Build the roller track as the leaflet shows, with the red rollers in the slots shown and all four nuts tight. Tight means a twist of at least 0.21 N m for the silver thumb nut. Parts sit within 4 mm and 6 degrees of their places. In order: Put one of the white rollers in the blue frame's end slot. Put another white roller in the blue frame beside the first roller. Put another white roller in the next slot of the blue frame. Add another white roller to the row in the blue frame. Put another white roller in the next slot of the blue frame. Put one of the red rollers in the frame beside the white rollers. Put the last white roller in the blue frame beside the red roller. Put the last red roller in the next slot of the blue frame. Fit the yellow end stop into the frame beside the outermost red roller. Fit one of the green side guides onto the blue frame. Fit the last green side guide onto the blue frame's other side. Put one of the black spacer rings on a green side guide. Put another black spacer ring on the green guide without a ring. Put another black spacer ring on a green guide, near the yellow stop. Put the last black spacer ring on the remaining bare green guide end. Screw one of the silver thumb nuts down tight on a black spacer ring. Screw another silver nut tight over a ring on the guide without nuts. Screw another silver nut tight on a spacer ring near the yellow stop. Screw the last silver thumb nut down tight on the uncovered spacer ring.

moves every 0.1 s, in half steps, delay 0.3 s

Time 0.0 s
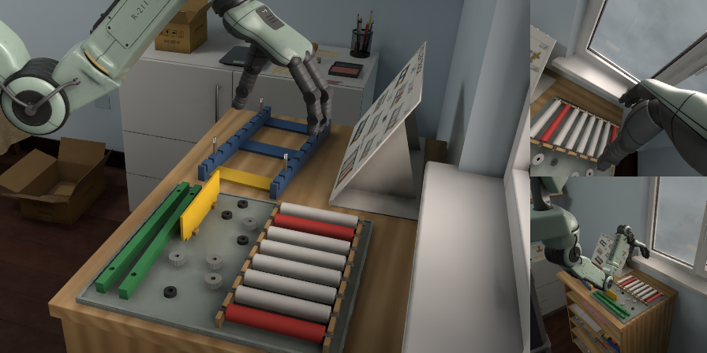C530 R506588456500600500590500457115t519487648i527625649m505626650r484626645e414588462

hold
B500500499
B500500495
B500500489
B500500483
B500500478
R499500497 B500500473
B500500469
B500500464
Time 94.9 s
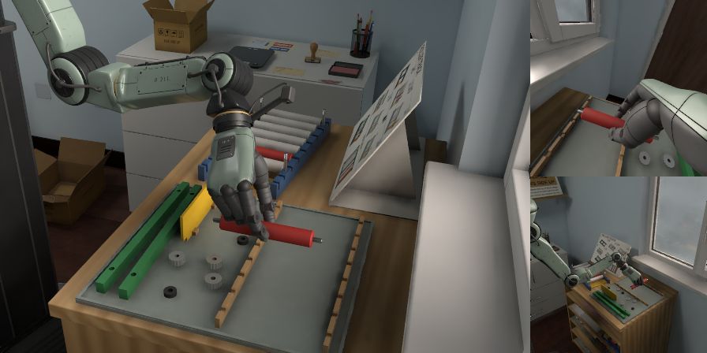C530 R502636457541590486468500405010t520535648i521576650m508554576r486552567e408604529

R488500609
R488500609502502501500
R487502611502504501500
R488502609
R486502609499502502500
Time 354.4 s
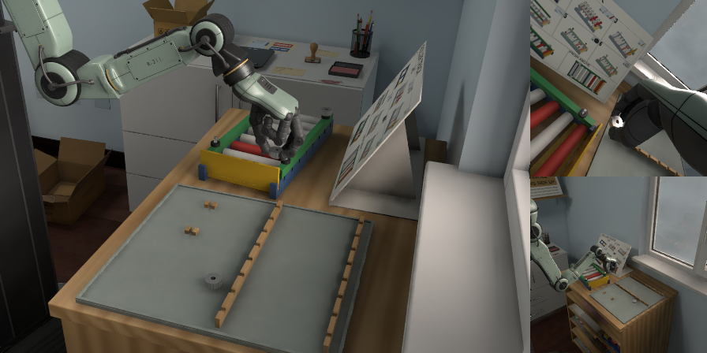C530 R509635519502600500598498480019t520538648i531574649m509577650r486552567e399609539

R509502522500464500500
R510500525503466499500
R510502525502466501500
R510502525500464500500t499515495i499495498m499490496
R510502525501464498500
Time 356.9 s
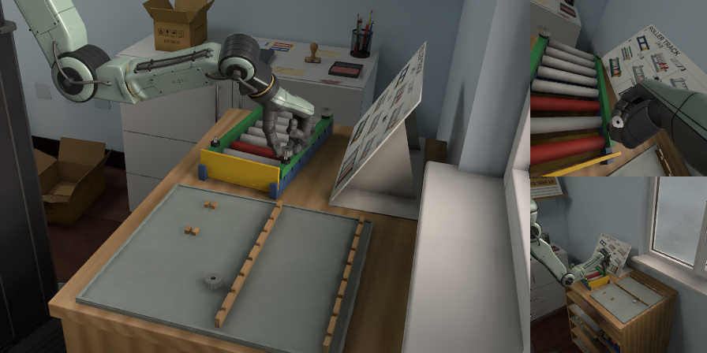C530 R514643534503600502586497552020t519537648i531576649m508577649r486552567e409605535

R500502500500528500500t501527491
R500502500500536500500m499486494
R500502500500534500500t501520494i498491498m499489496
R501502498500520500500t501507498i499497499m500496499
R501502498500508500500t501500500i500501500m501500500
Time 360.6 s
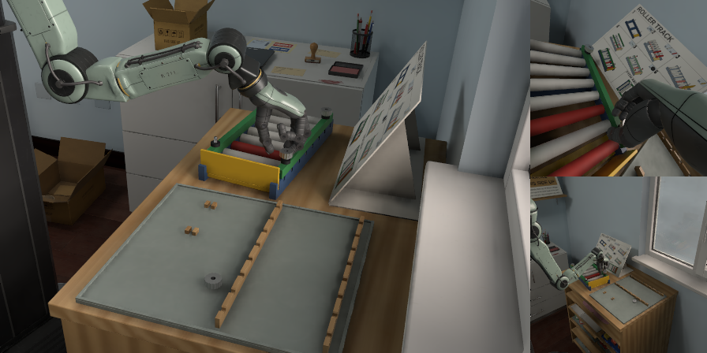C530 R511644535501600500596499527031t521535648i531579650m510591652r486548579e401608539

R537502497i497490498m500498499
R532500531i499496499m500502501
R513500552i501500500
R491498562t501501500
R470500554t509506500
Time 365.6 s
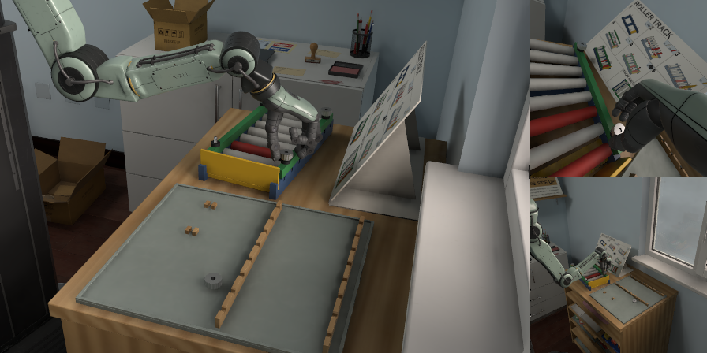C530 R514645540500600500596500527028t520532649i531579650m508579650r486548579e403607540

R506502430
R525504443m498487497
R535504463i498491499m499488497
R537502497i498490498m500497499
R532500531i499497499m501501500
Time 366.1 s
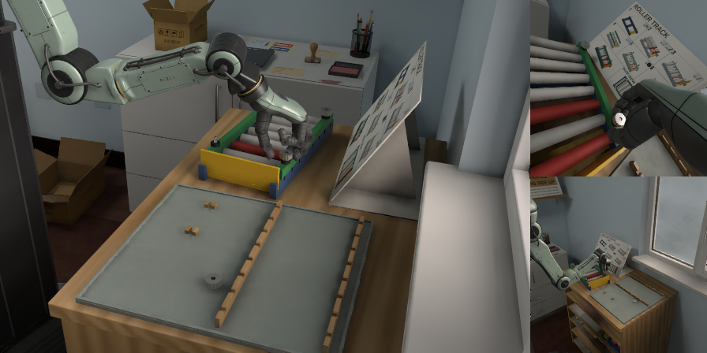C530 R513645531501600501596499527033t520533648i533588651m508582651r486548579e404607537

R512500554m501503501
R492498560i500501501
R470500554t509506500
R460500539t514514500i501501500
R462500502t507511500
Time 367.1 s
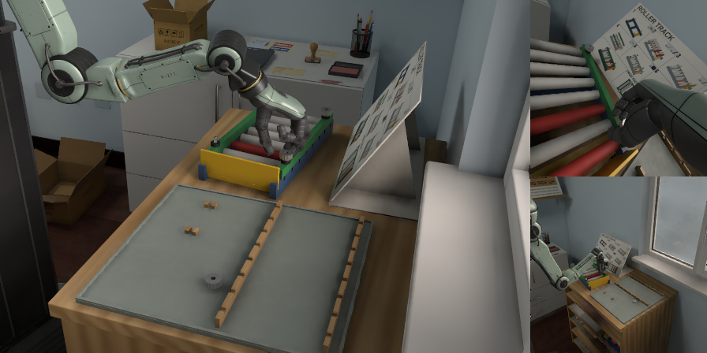C530 R511645537501600500596499527030t522535649i531579650m510588652r486548579e401608539

R523500480i497490499m500498500
R509498495i499496500m501502501
Ri500499500
Ri501501500
R503500504
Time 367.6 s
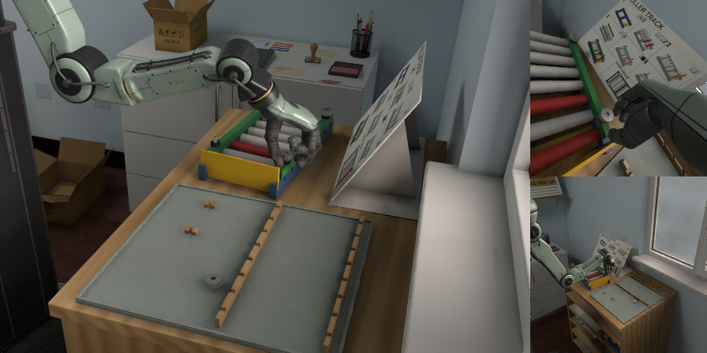C530 R517646526500600501596500527025t519533649i530578650m508578649r486548579e408605535

R513500519
R522500537
R511500552
R492498558
R471500553t510507500
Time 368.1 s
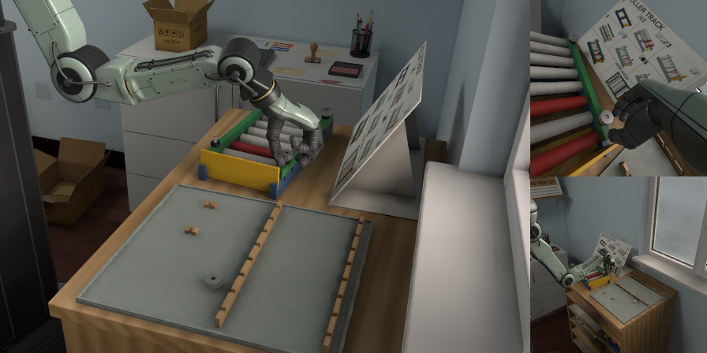C530 R519646530500600500596500526027t519533649i531579650m509579650r486548579e409604536

R458500538t515514499
R462500502t510513498
R469502468t501502500
R489502444t497498501
R508502431
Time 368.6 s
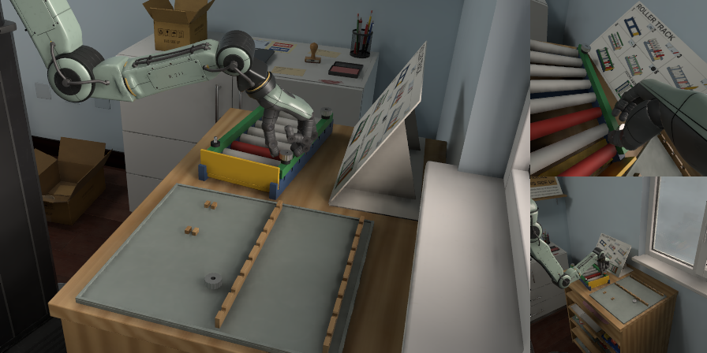C530 R513646540500600500596500527026t521534648i531579650m509579650r486548579e401608540

R526502439m497486497
R538502458t499498500i497496499m498487496
R537500491i497492498m499498499
R532498531m500503500
R511500556i500500499
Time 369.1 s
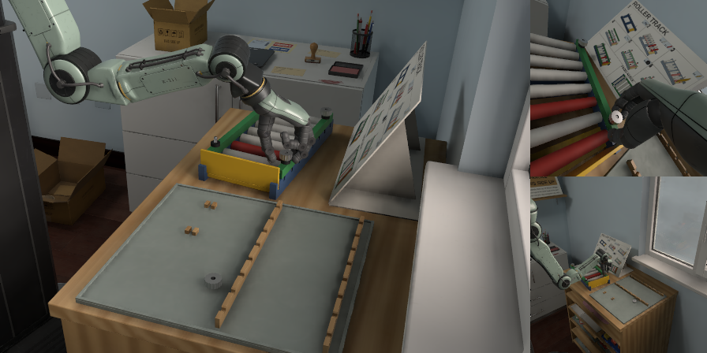C530 R516646528500600501596500527028t520533649i531582650m508578649r486548579e407606536

R492498558i500501501
R476500526t509505500i500501501
R469500494t515509500m500499500
R482498487t509508500i500496500m500496501
R494500493i500494500
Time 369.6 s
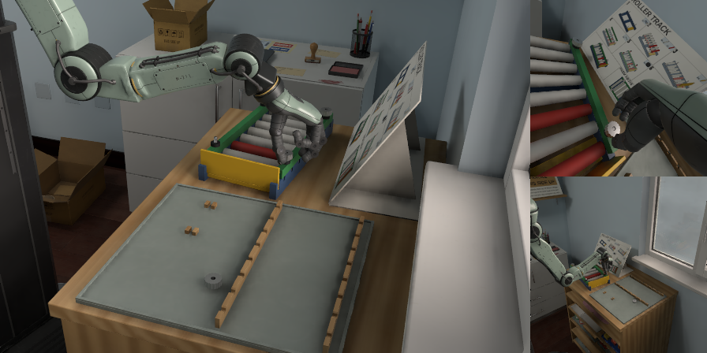C530 R518646535500600500596500527038t506523648i531581650m508581649r486548579e407606538

R500502496i500494500m500495500
R500502496t500505499i500497499m500497499
R498500495t501515496i499495498m500494497r500501497
R497498496500504500500t501518495i499493497m500493496r501500496
R499498497500526500500t501519495i498490497m499491496
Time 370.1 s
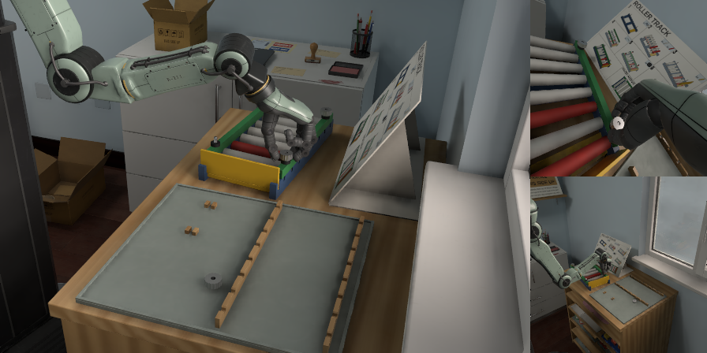C530 R515646534500600500596500527024t520532649i531575650m508576650r486548579e405607538

R501498498500548500500t501520493i498488496m499489495r500500497
R500498500498558499500t502522493r500500497
R501498498498560499500t505525492i498487496m500487495r500500497
R502498496500558500500t507525491r500501497
R500498496500558500500t509526491m499486494r500501497
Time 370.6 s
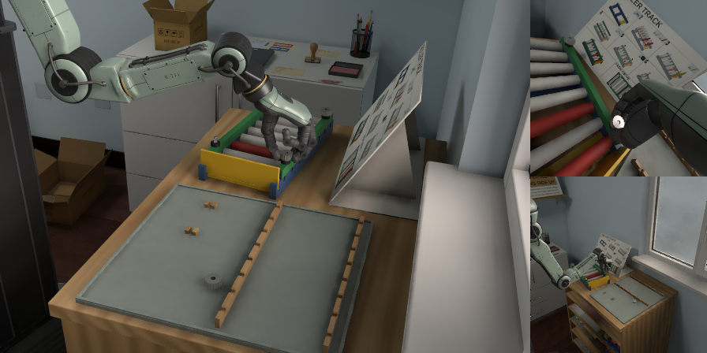C530 R515646534500600500600500496020t516536648i531574649m508576649r487549574e401608541

R499498497497560501500t509525492i497490496r500501497
R499498497497560501500t510523492r500501497
R499498497499560502500t511522493m499487495
R499498497499556502500t513521493i497490496m500489495r500502498
R500498500500536500500i498488496m500492497
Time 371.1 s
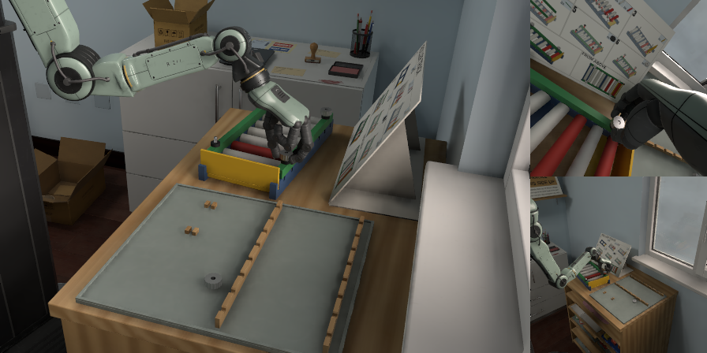C530 R515646534500600500586500449019t514536648i531573649m508576649r487550570e403607546

R503498504i498488496
Rt514522494
hold
R503498504t511517496i498490497m500495498
Rt504506499i499497499m500498499
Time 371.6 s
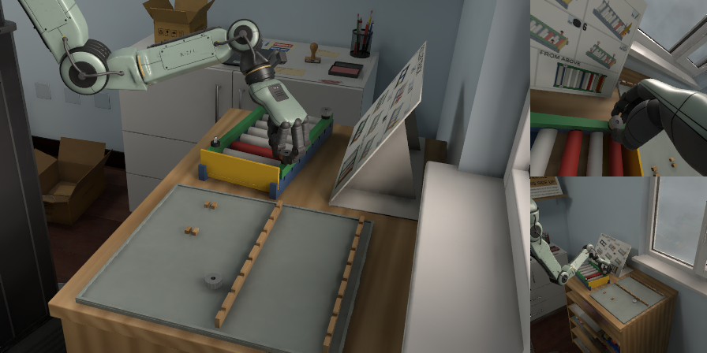C530 R514646533500600500564500424019t514536647i532575649m508573648r487552567e407606548

Rt500500499i500501500m500501500
Rt500499500
Ri500501500
Rt501500500i500501500m500501500
Rt501498500i500503500m500502500
Rt501496500i500504500m500504500
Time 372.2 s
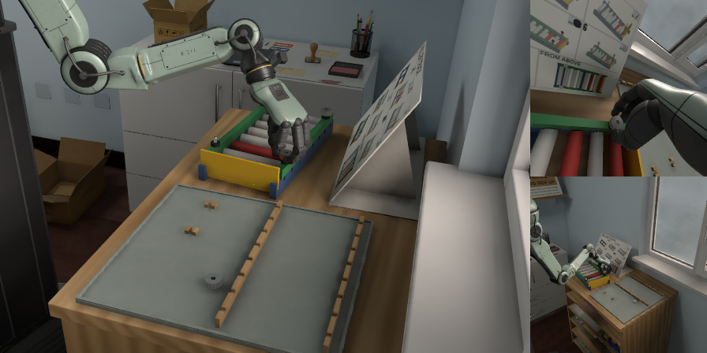C530 R515646534500600500564500423023t513534648i532577650m508575649r487552567e408606548

Ri500503500m500503499
R498500499t500498500
R499496497t502499500i499501500m500502500r500498505
R498478495t504497500i499504500m500505501r500498506
R496458489500502500500t504497501r500499506
R485460457500512500500t503498501m501503501r500499507
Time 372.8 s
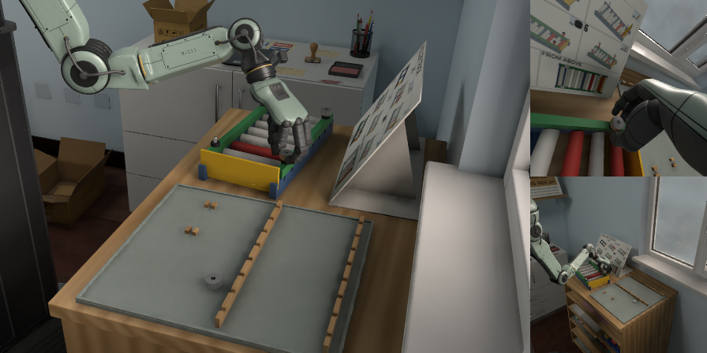C530 R515646534500600500565500424031t514530648i532581650m508580648r487551568e408606548

R471474425499520502500t502500501r500499506
R464486408499522502500m500501501r500499505
R466492404500522500500t501500500
R466498404498524499500
R465500406497524501500
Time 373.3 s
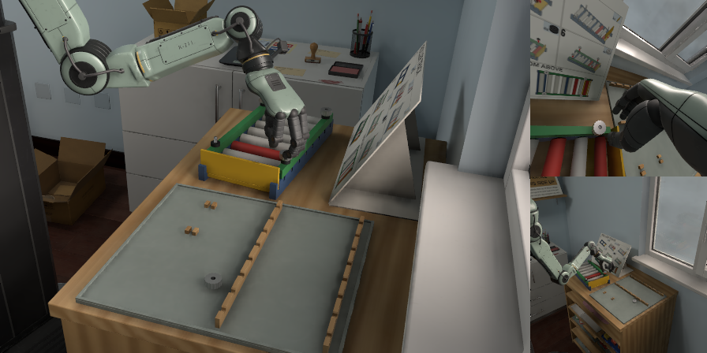C530 R510637522500600500556500417038t519528649i531585650m508584649r487549578e407606545

R465500406497524501500
R465500406497524501500
R465502406499524502500
R465500406498522499500
R466498404498522499500
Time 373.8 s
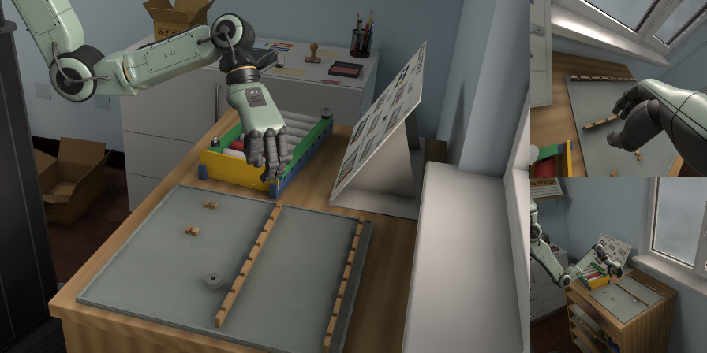C530 R501637495500600500536499407038t519527649i531585650m508585650r487549580e405606538

R466500404497524501500
R465500406497524501500
R465504406498524499500
R467510407498524499500
R467520411497522501500
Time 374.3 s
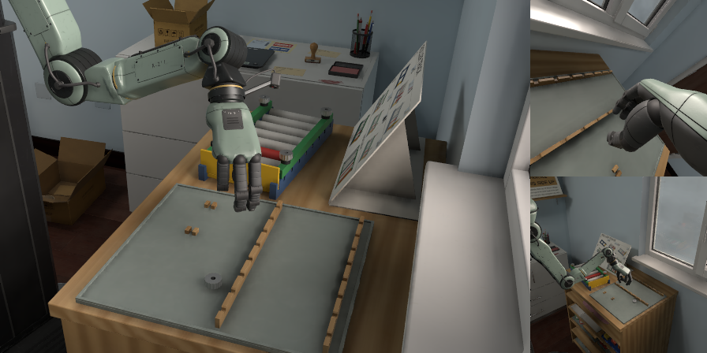C530 R491637468500600499514499401038t519527649i531585650m508585650r487549580e406605529

R473544430497518501500
R483562452498512499500
R492562479
R497550496
R501528503
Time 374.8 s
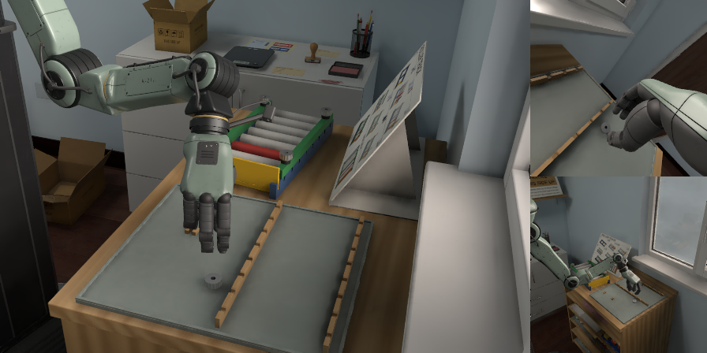C530 R482645445500600499494499400038t519527649i531585650m508585650r487549580e407602521

R501508503
hold
hold
hold
R502500501
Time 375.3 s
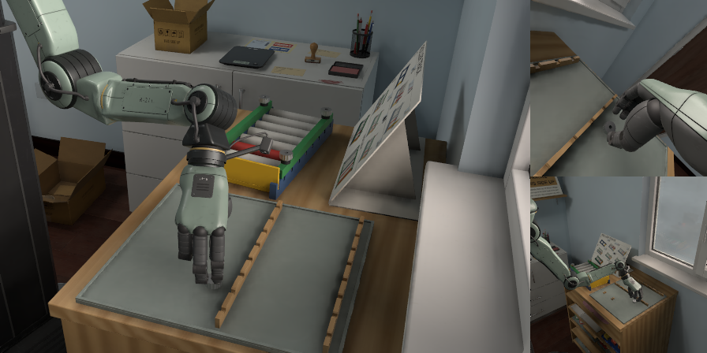C530 R481653444500600499493499400038t519527649i531585650m508585650r487549580e407603521

R502504501
R501510503
R501516503
R500520500499500502500
R500522500
R500522500
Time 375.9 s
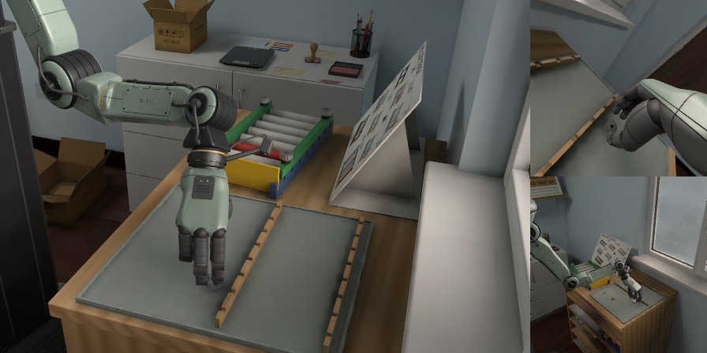C530 R482655444500600498493498400038t519527649i531585650m508585650r487549580e407603522

R500518500
hold
hold
Rt500502500i500499500m500498500
Rt500505500i500496500m500494500
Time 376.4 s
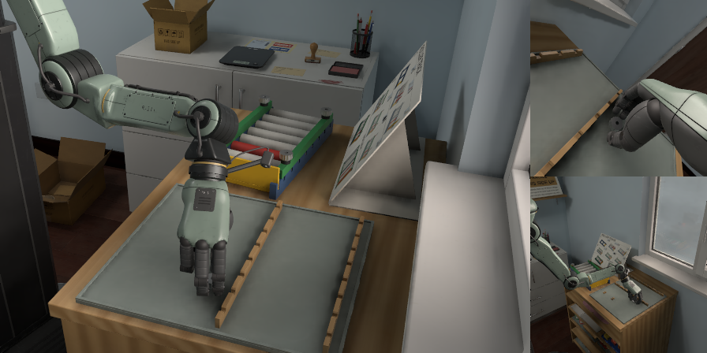C530 R482660444499600498493498400038t519527649i531585650m508585650r487549580e407603522

R500502500t500509500i500492500m500491500
Rt500510500i500490500m500495500
Rt500504500i500496500m500494500
R498500499t500500499m500498499
Rt501507498i499497499m500495498r500500499
Rt502515496i499494498m500494497r500500496
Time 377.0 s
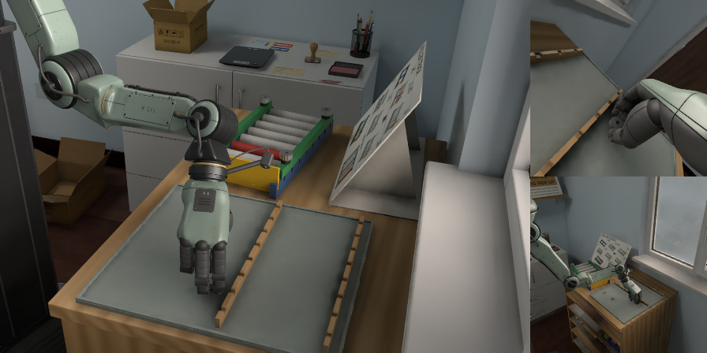C530 R482660444499600498493498400024t519535649i531577650m508578651r487549580e407603522

hold
Rm500493498r500500496
R502500501i499494499r500500497
Rr500500497
Rm500493497r500500497
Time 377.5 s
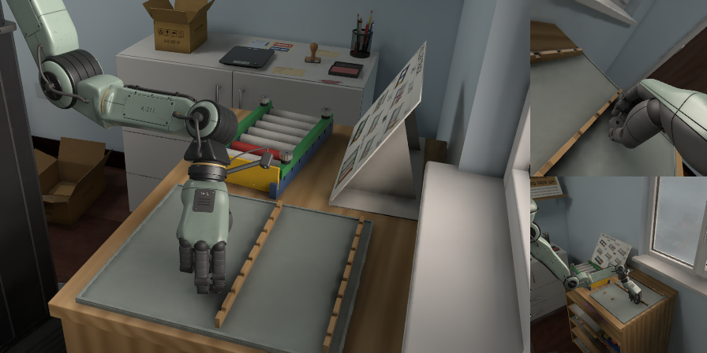C530 R482660444499600498493498400022t519536648i531576650m508577650r487549576e407603522

R500498500i499494498r500501497
R500486500
R500472500r500501497
R500462500
R499454502
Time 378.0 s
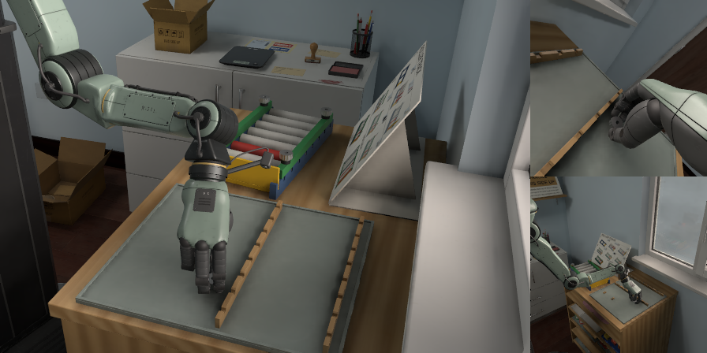C530 R482660444499600498493498400021t519535648i531576650m508576650r487549571e407603522

R500436504500498500500r500501498
R499420513500492500500t501514496
R497430530500480500500t501516496i499493498m499492497r499502499
R496454547502470501500t502518495i498492498m499491497
R494472555502466501500t502519495
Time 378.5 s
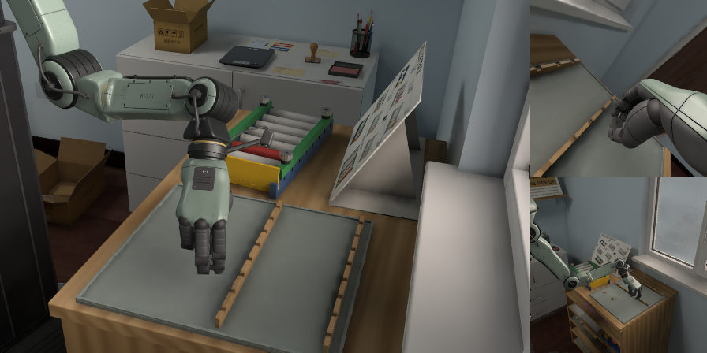C530 R482646445500600498495498400021t519535648i531576650m508576650r487551568e407603522

R496484556500464500500m500491496
R498492556500464500500t502518495i499491497
R496496556502466501500
R497498554502466501500
R497498554501464498500
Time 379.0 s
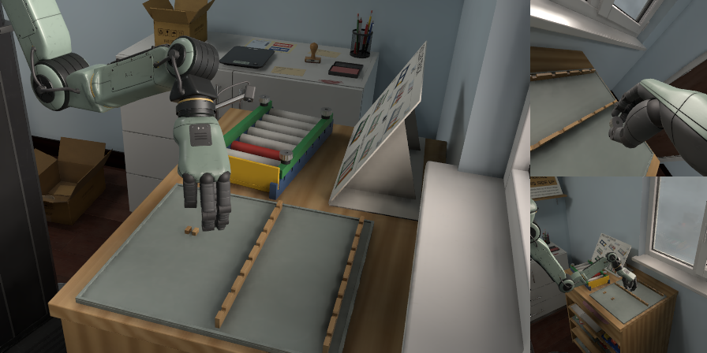C530 R481636458500600497525497403021t519536649i530576650m508576650r486552567e397608529

R496498556501464498500
R496500556502464501500
R497500554502466501500
R497502554503466499500
R496502556503464499500
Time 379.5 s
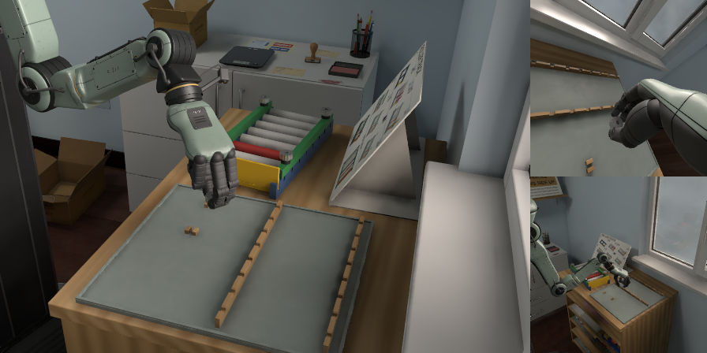C530 R480635474501600498556498417021t519536649i531576650m508576650r486552567e387611536

R496500556500464500500
R497498554500466500500
R497500554503466499500
R495502553503464499500
R495500553502464501500
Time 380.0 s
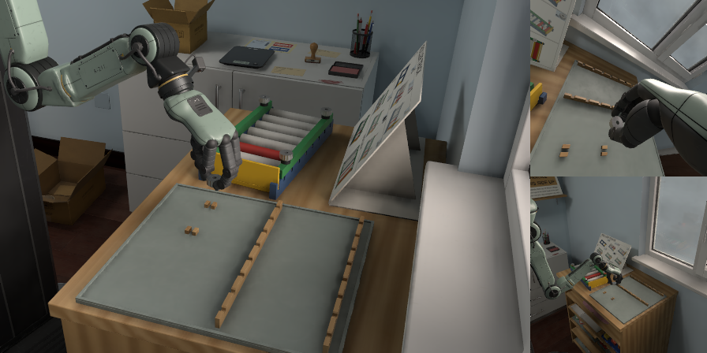C530 R479635489502600498581498441021t519536649i531576650m508576650r486552567e380613540

R497500554502466501500
R496500556503466499500
R496500556503464499500
R497500554502464501500
R497500554502466501500
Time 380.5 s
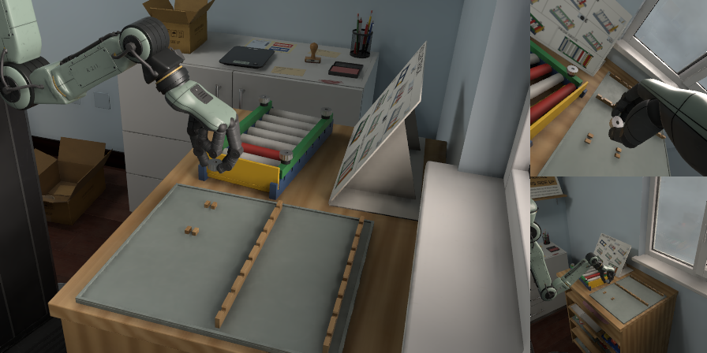C530 R478635505502600499596498471021t519536649i531576650m508576650r486552567e375613543

R497500554502466501500
R497500554503466499500
R497500554503466499500
R494502555500464500500
R497502554500464500500
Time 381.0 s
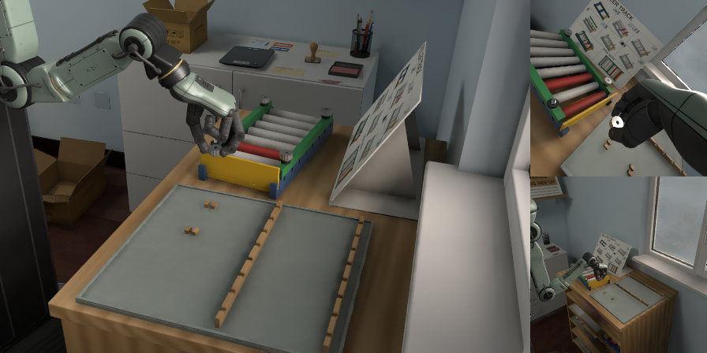C530 R477635522502600501600498508021t519536649i531576650m508576650r486552567e373614544

R497500554502466501500
R497500554502466501500
R497502554502464501500
R497504554503464499500
R497506554502466501500
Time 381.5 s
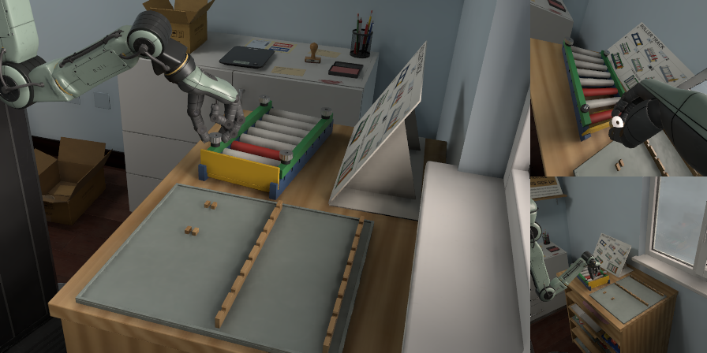C530 R476635535502600501592498538021t519536649i531576650m508576650r486552567e374613544

R498508552502468501500
R499518535502478501500
R499528517502488501500
R498518508
hold
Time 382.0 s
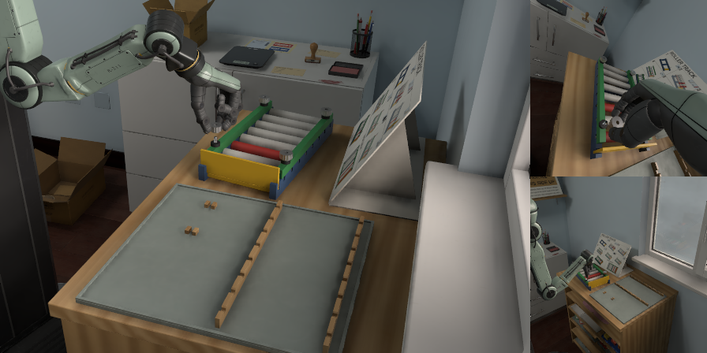C530 R475637550501600502575498566021t519536649i531576650m508576650r486552567e377613544

hold
hold
R501502498501500498500
R499504497
R498506499
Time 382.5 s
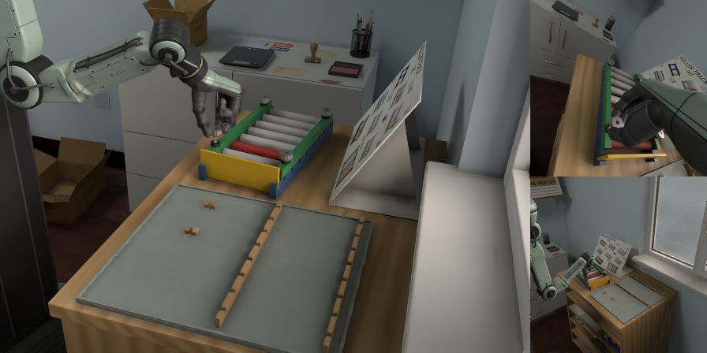C530 R475640552501600503573497568021t519536649i531576650m508576650r486552567e377613544

R500504500
R502504501
R501506498
R501506498
R500506500
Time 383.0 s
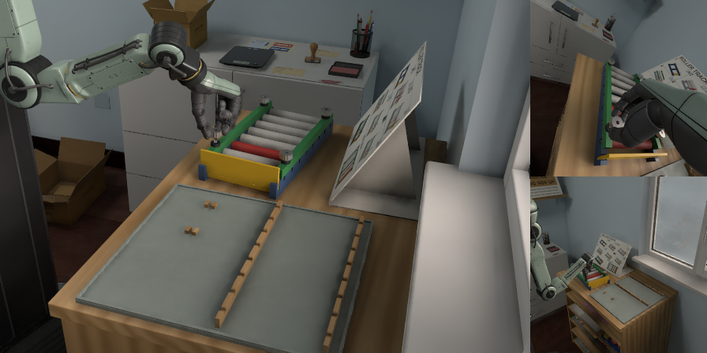C530 R475642551502600503573497568021t519536649i531576650m508576650r486552567e376613544

hold
hold
hold
R500506500t503522493i498490497m500490496
R500512500500502500500i498489497
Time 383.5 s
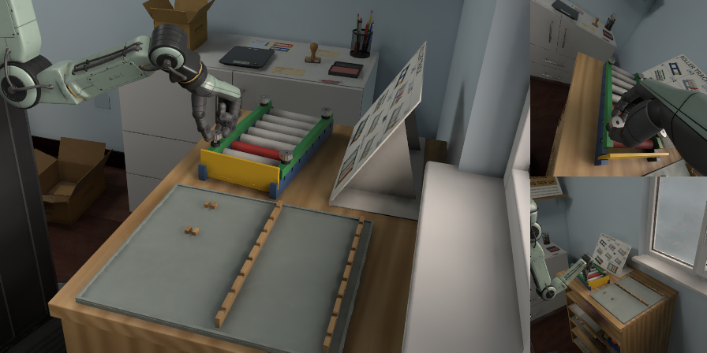C530 R475643551502600503573497568021t519536649i531576650m508576650r486552567e376613544

R500508500500516500500m499489496
R500502500498530499500
R500502500498534499500
R500502500500534500500t502517495i499492497m500492497
R500502500500522500500t501506499i499497499m500498499
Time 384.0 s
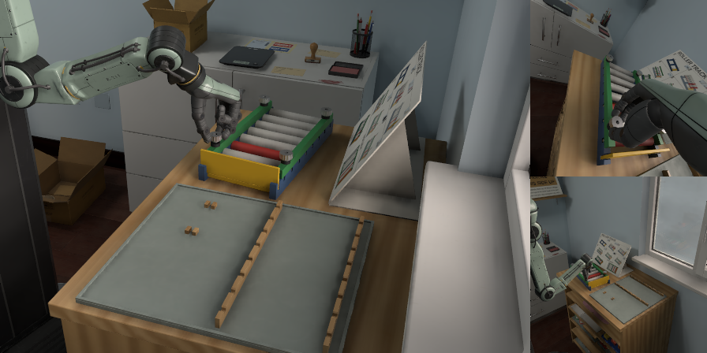C530 R474644551502600502582497557020t519536648i531576650m507576650r486552567e372614545

Rt500499500i500501500m500501500
hold
Rt500499500i500501500m500501500
Ri500501500
Rt501498500i500503500m500503500
Rt501497500i500503500
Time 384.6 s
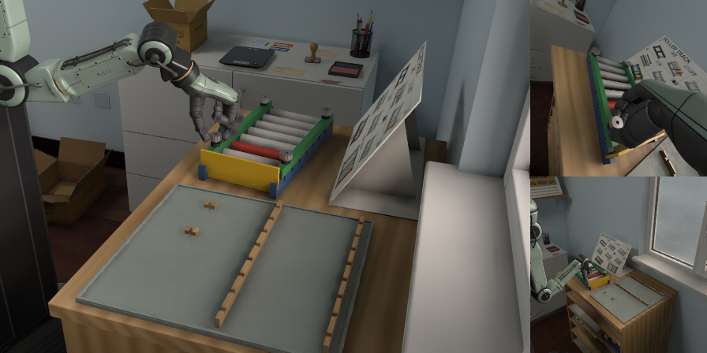C530 R474644551502600502589497546025t519534649i531578650m507578650r486552567e368614546

Ri500502500
Rt500499500r500498505
R504500497r500499506
R516502476499500502500m501500500r500499506
R527504462496500505500t500502500i499499500m501499500r501498508
R529502489t500505499m500498499
